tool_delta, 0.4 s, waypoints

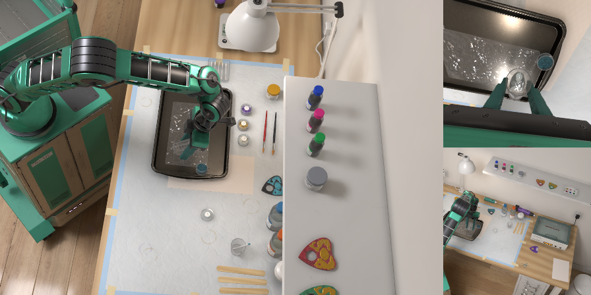R -5 1581 848, -31 95 0, 1 0 -100, 48. Camera 2385, 6 88 48, 100 -7 0

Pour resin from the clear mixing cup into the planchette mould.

R501501496500473500498
